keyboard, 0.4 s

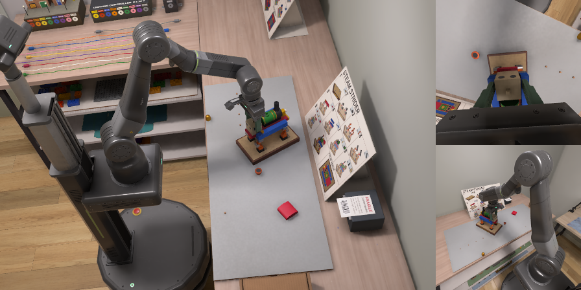R -27 1384 1216, 0 100 0, -48 0 88, 55. Base. Camera 1548, -9 77 63, 99 12 0

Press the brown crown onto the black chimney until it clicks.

> d1 r12
